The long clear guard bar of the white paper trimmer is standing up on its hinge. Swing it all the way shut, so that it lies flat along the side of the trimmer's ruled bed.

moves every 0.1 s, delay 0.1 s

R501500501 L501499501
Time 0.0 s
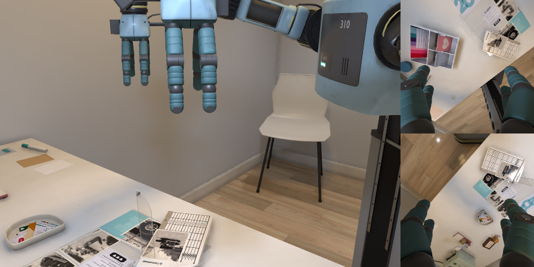C517 R465529455500600500509500400112t519434631i519566631m481566631r481434631e519485509 L497520363500600500491500600112t519566631i519434631m481434631r481566631e567479336

Lt500493503i500504502m500504502r500496502
Lt500467509i500512505m500512505r500488505
R502499502 Lt500440506i500540509m500540509r500460509
R502499502 Lt500421492i500547507m500547507r500453507
Lt500428478i500543504m500543504r500457504
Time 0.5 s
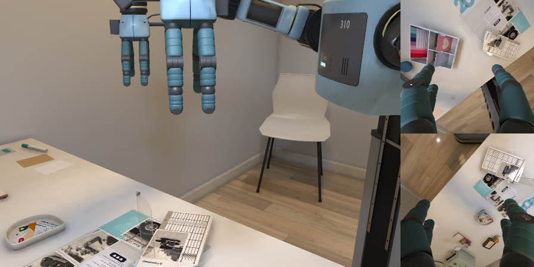C517 R465529455500600500509500400112t519434631i519566631m481566631r481434631e519485509 L497520363500600500491500600074t519537640i519446636m481446636r481554636e567479336

Lt500453478i500528499m500528499r500472499
Lt500482489i500508500m500506500r500494500
Lt499488491i500513499m500501499r500499499
Lt494497496i500520494m500505494r500495494
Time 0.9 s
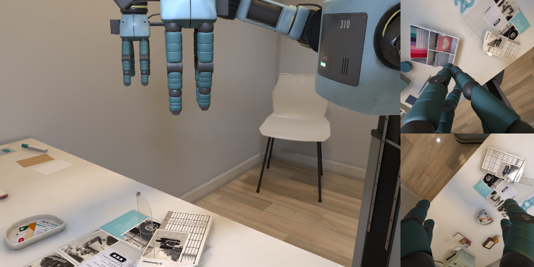C517 R465529455500600500509500400112t519434631i519566631m481566631r481434631e519485509 L497520363500600500490500600000t519480629i519469641m481487640r481513640e567479336

Lt489510501i500518482m500503482r500493482
Lt485518502i500518469m500503470r500499472
Lt488516502i500510469m500498473r500503474
Lt494510500i500505479m500496482r500505482
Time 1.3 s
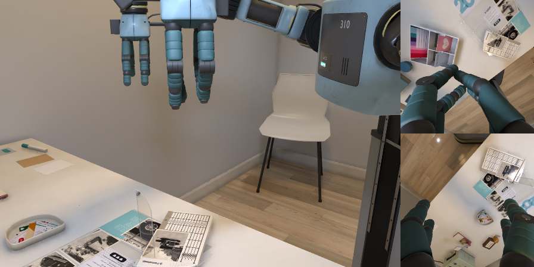C517 R465529455500600500509500400112t519434631i519566631m481566631r481434631e519485509 L497520363500600500490500600000t508489630i519481630m481491626r481508626e567479336

Lt497505500i500501488
Lt499501500i500499495m500496497r500503497
Lt499501501m500499497r500501497
L498504503500498500500i500499498m500500497r500500496
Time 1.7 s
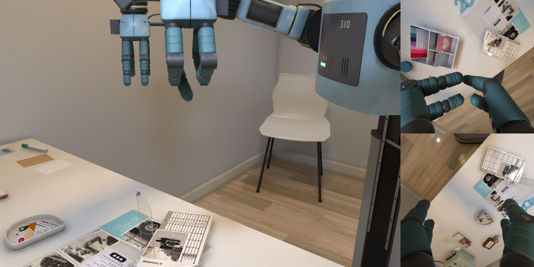C517 R465529455500600500509500400112t519434631i519566631m481566631r481434631e519485509 L497520363500600500490500600000t502500631i519487608m481487609r481512609e567479336

L494511506500494500500t499499500r500500497
L487522510500489500500t499500500i500501499
L480531514500484500500t500499500i500501499
L476538516500480500500
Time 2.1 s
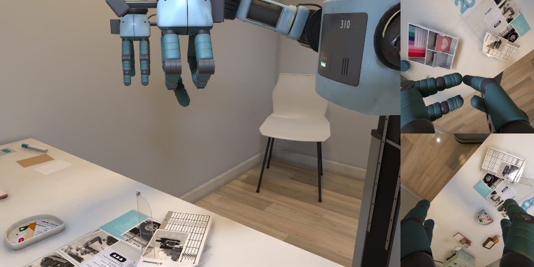C517 R465529455500600500509500400112t519434631i519566631m481566631r481434631e519485509 L495523364500600500485500599000t502500632i519486606m481487606r481513606e566479337

L474542517500478501500
L473543518500477501500
L473544518499477501500
L472544519499477501500e469508522
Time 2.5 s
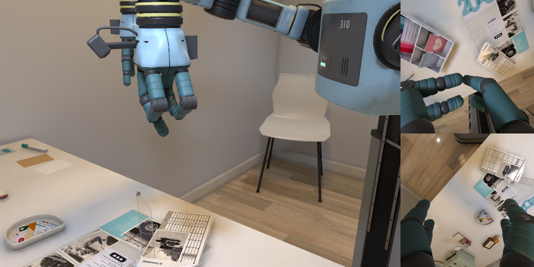C517 R465529455500600500509500400112t519434631i519566631m481566631r481434631e519485509 L487536369501600500464500593000t502499632i519487605m481487606r481513606e558481341

L472544519500477501500
L472543518500477501500
L474542517500478501500
L477537515500480501500
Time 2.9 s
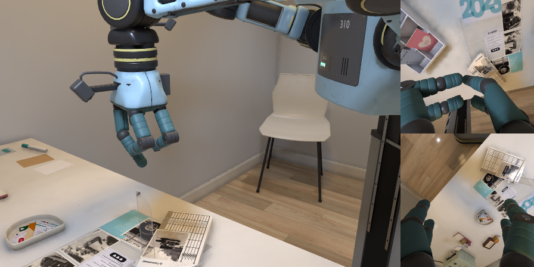C517 R465529455500600500509500400112t519434631i519566631m481566631r481434631e519485509 L478550375501600500442501581000t502499632i519487605m481487606r481513606e548484347

L482529513500484501500
L488519509500489501500
hold
hold
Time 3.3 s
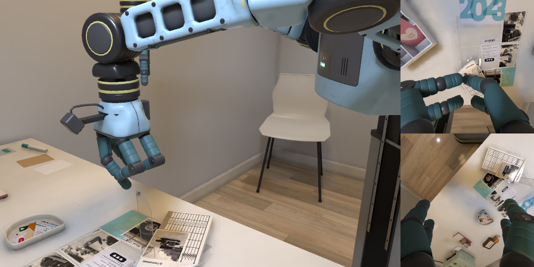C517 R465529455500600500509500400112t519434631i519566631m481566631r481434631e519485509 L471560379501600500427501569000t502499632i519487605m481487606r481513606e542488354

hold
L501500501
hold
hold
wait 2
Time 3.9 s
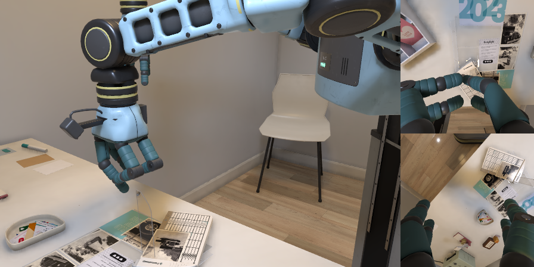C517 R465529455500600500509500400112t519434631i519566631m481566631r481434631e519485509 L470561379500600500426500567000t502499632i519487605m481487606r481513606e541489354

L502498501
hold
L502498501
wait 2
L502510501
L502522501
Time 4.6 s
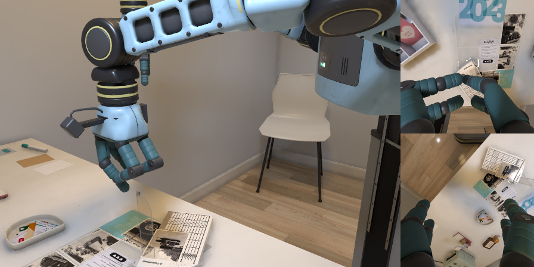C517 R465529455500600500509500400112t519434631i519566631m481566631r481434631e519485509 L470561379500600500426500567000t502499632i519487605m481487606r481513606e541489354

L502537501500500501500
L501545504
L503542512
L506533522
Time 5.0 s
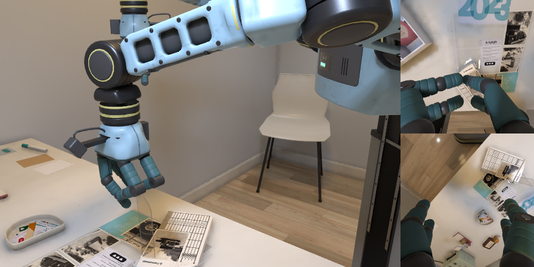C517 R465529455500600500509500400112t519434631i519566631m481566631r481434631e519485509 L471570379500600500426500567000t502499632i519487605m481487606r481513606e540493354

L508518532e491503513
L510506539
L510499543
L512498545
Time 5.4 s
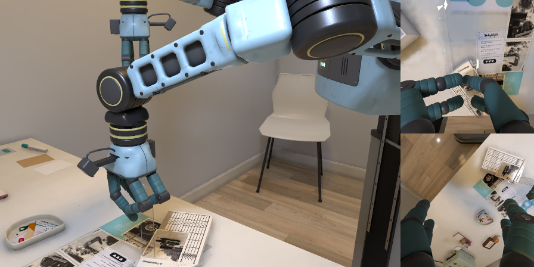C517 R465529455500600500509500400112t519434631i519566631m481566631r481434631e519485509 L472579388500600500426500567000t502499632i519487605m481487606r481513606e537495357

L514503546
L516509546
L519518544
L520525541
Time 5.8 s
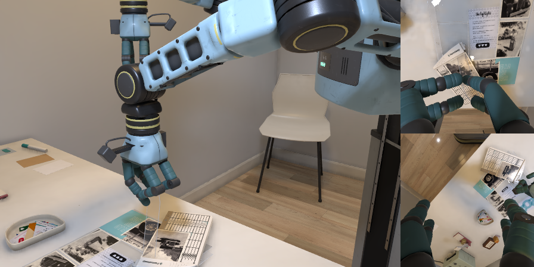C517 R465529455500600500509500400112t519434631i519566631m481566631r481434631e519485509 L476579402499600500426500567000t502499632i519487605m481487606r481513606e535494362

L519532536
L517537531
L513541525
L509542519
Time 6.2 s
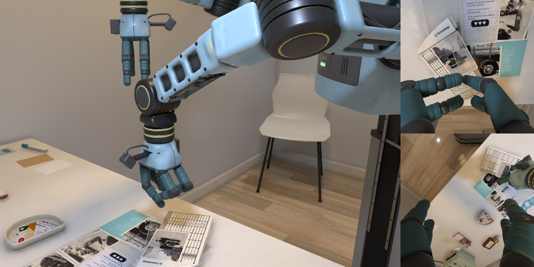C517 R465529455500600500509500400112t519434631i519566631m481566631r481434631e519485509 L482589414500600500426500567000t502499632i519487605m481487606r481513606e532497368

L506537512
L503529507
L502520503
L501513501
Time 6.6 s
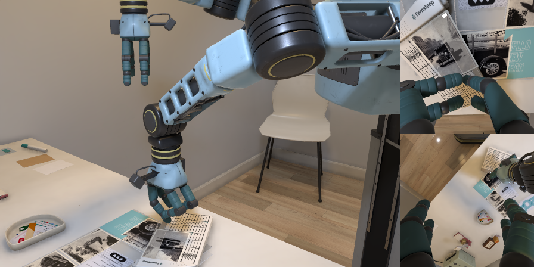C517 R465529455500600500509500400112t519434631i519566631m481566631r481434631e519485509 L484601419500600500426500567000t502499632i519487605m481487606r481513606e530504373

L501511500
L502512499t500501501e500513501
L502511499t500501501e501514499
Le500511500
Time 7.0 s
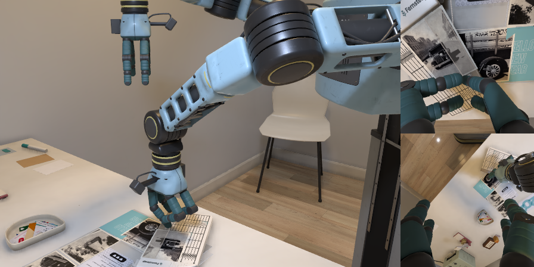C517 R466529456500600500509500400112t519434631i519566631m481566631r481434631e519485509 L483604419499600500426499567000t502497631i519487605m481487606r481513606e529507374

Lt500504502
R500500499 Lt500505502
Lt500506503
hold
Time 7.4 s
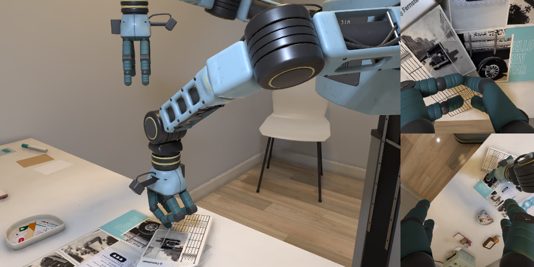C517 R466529456500600500509500400112t519434631i519566631m481566631r481434631e519486509 L483604419499600500426499567000t502495630i519487605m481487606r481513606e530508374

L503507498t499507503
L503498499t499508503
L503487499t500509504
L504470500t500509503
L506453501t500505502
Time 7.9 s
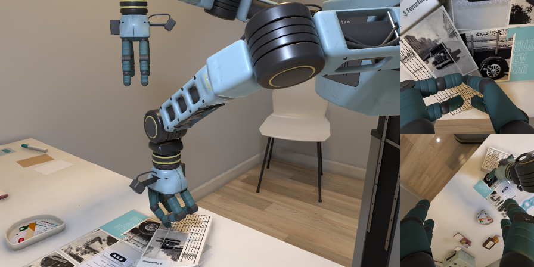C517 R465529455500600500509500400112t519434631i519566631m481566631r481434631e519486509 L483602419499600500426500567000t501502634i519487605m481487606r481513606e530507373

L513444499t500498499
L520443497t500495498
L528447494
L532454493
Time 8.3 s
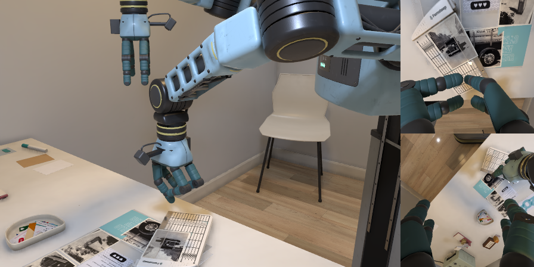C517 R465529455500600500509500400112t519434631i519566631m481566631r481434631e519485509 L487586419499600500426499567000t501501633i519487605m481487606r481513606e532498368

L532465493
L527475494
L518485496
L510492498
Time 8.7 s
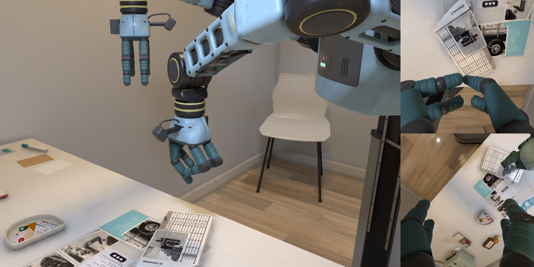C517 R465529455500600500509500400112t519434631i519566631m481566631r481434631e519485509 L496575417499600500426499567000t501500632i519487605m481487606r481513606e537489360

hold
hold
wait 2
Lt503509503i500495508m500495508r500505508
Lt507529506i500479521m500479521r500521521
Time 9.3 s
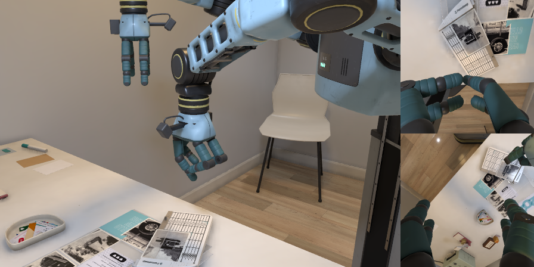C517 R465529455500600500509500400112t519434631i519566631m481566631r481434631e519485509 L498574416500600500426500567000t501500632i519487606m481487606r481513606e538488359

Lt511550503i500459525m500459525r500541525
Lt513550498i500453518m500453518r500547518
Lt510537494r500535507
Lt505522493
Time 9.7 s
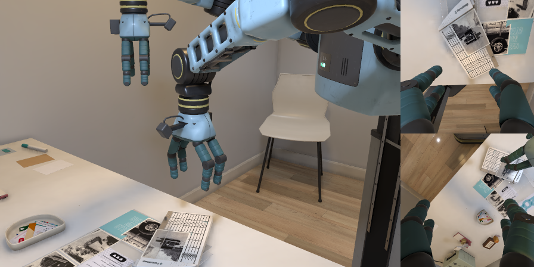C517 R465529455500600500509500400112t519434631i519566631m481566631r481434631e519485509 L498574416500600500426500567088t514551636i519446632m481447632r481554632e538488359

Lt503510496i500492499m500492499r500508499
hold
hold
Lt501501500
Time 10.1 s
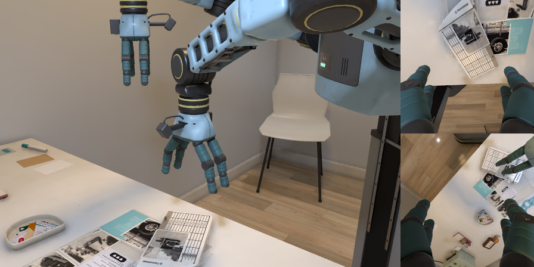C517 R465529455500600500509500400112t519434631i519566631m481566631r481434631e519485509 L498574416500600500426500567112t518565631i519434631m481434631r481566631e538488359

hold
hold
hold
hold
